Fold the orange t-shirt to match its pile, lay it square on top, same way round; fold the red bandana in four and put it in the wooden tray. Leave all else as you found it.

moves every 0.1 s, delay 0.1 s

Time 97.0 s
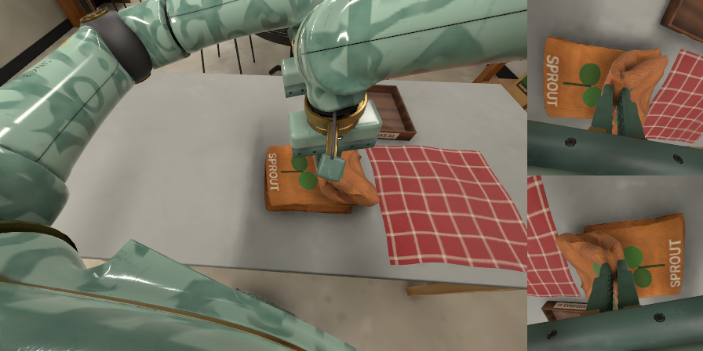C557 R529579302520598503402520498007e581503271 L527579335520598497598480502008e447540332

hold
hold
hold
hold
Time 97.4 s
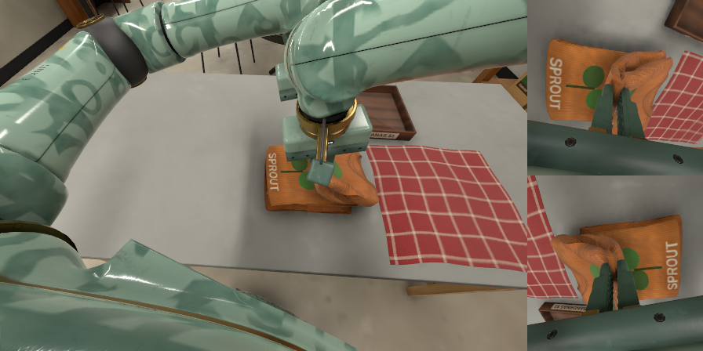C557 R527580302520598504402520498007e579503272 L526580335521598497598479502008e444542332

R500499500500500499500
R499500499
R495503499 L496503499500500499500
R492507499 L493507499
R490509499500500499500 L491509500500500499500
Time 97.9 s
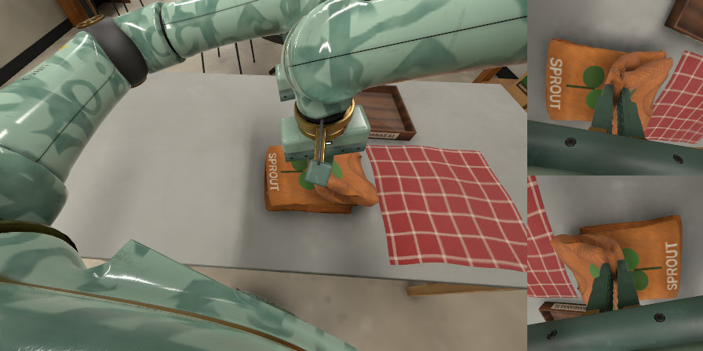C557 R527581302521598504402521498007e578503273 L525581335521598497598479502008e444542332

R490508499 L491508500500500499500
R490508499500500499500 L491508500
R490508499 L491508500500500499500
R490508500501500499500e490508506 L491508500501500498500
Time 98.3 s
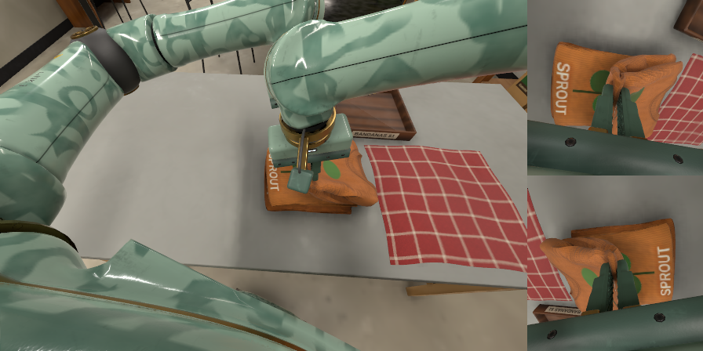C557 R523585302522597503402522498007e573505275 L521584335522597497597478502008e439545332

R491508500 L490509500
R490509499500500499500 L491508499500500499500
R491509499 L492508499
R491508499500500499500 L492508499500500499500
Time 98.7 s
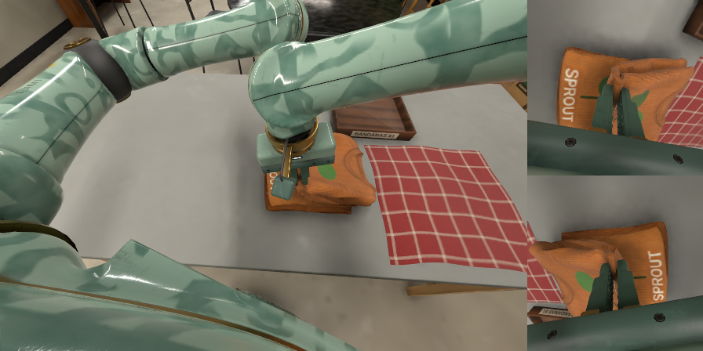C557 R519588302523597504403523498007e569508277 L518588335524597498597476502008e434549331

R491508499500500499500 L491509500
R491508498500500499500 L491509500500500499500
R491508499500500499500 L491508500500500498500
R491508499500500499500 L492508500
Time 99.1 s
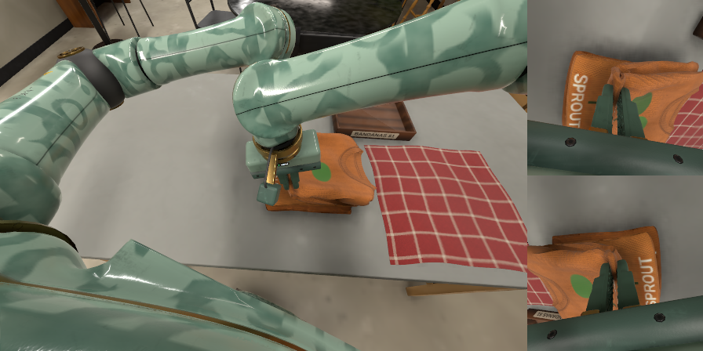C557 R516592302525597504403525498007e565511279 L515592335525597497597475503008e430551330

R491509499500500499500 L492508499500500499500
R492509499500500499500 L492508499500500499500
R492508499500500499500 L492508500
R494507499500500499500 L494507500501500499500
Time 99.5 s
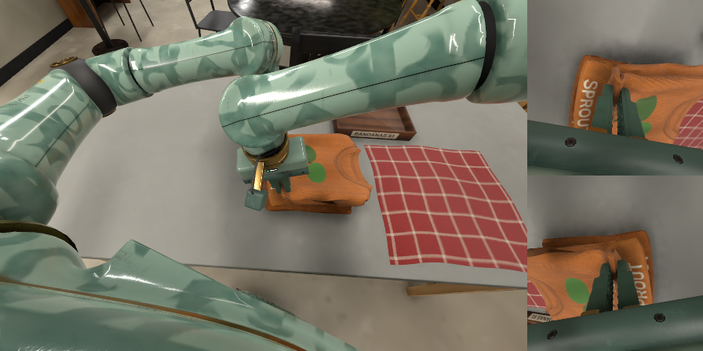C557 R512596302526596504404527498007e560513280 L511596335527596497596473503008e426554328

R496506499 L496506500
R497506499501500499500 L497506500500500499500
R497506499 L496506499500500499500
R496506499500500499500 L496506499500500499500
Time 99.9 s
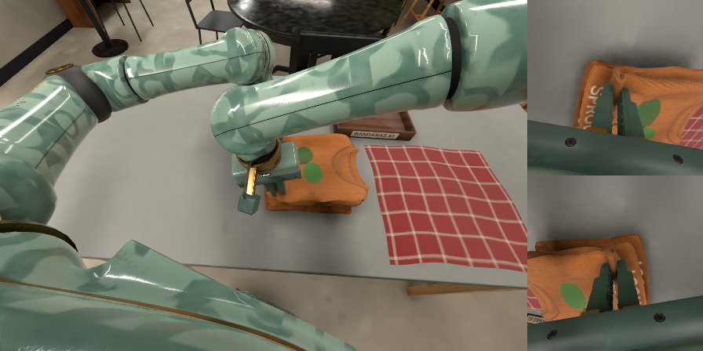C557 R510599302528596504404528498007e556515281 L509599335528596497596472502008e423556327

R497505499 L497505500
R498503499 L498504500500500499500
hold
hold
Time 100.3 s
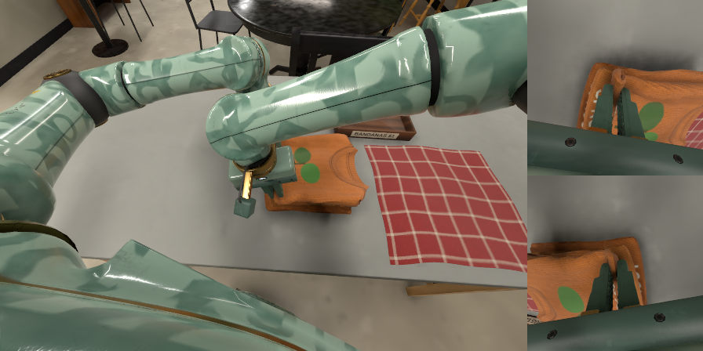C557 R509601302529596504404529498007e555516282 L508601335529596497596471502008e421558326

hold
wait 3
R499500499500500500505 L499500500500500501505
R497500499500500501511 L498499500500500502511
R496500500500500502500 L498499499
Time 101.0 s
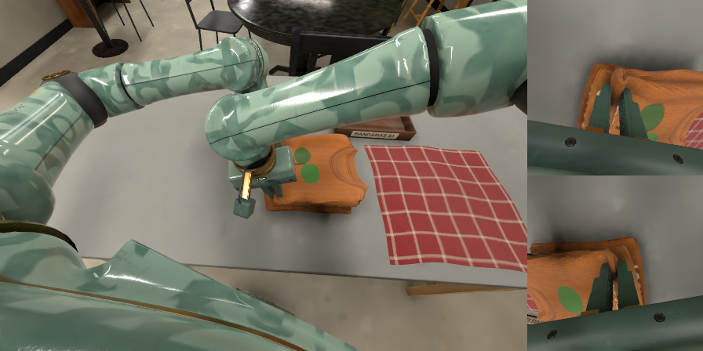C557 R508601302529596504404529498007e554516282 L507601335530595497596470502013e421558326

R497499500500500502510 L498499499500500502509
R497499500 L498500499
R496498499500500502500 L498498499500500502500
R496493499500500504500 L497493499500500504500
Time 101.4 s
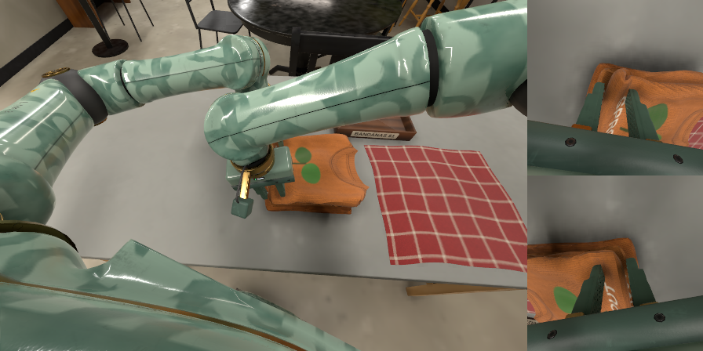C557 R507601302527596504404527498028e554517282 L506601335527596497596473503028e421557326

R497488500500500506504 L497487500500500506504
R497485500500500507500 L497485499500500507500
R497485500500500507500 L497485499500500507500
R496485499500500507500 L496485499500500507500
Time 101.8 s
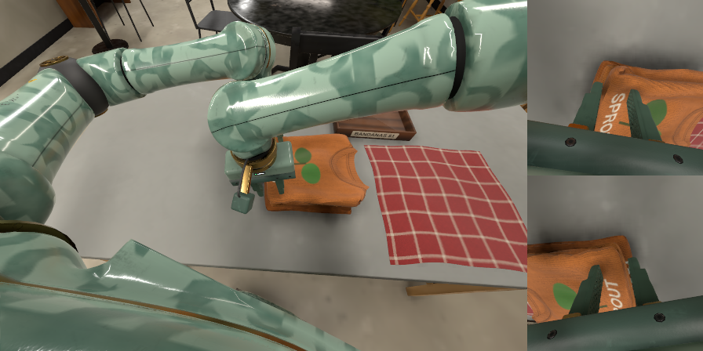C557 R505597302519598504402520498032e558515281 L505597335520598497598480503032e424553328

R498485499499500507506 L496485500500499507506
R506485498499500506500 L492486502500494506500
R514485497499501505504 L488487504500489505504
R518485496499501504500 L486487505500486504500
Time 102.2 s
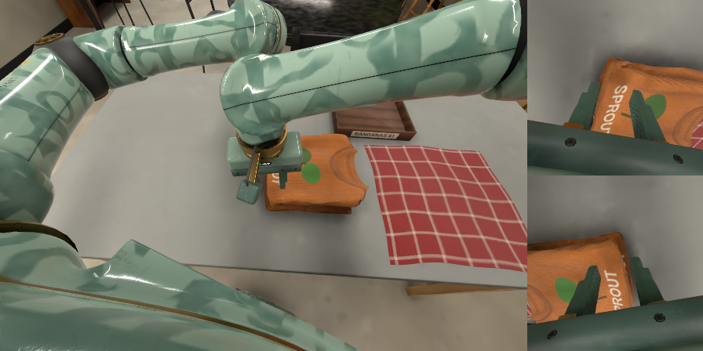C557 R505591302510599504401510498038e565513280 L503591335511599498599489506038e426546330

R519485495498500503504 L486488505500485504504
R519485496498500503500 L486488504500485504500
R519485496499500503504 L485488504500486504504
R520485496499500503500 L485487505500486504500
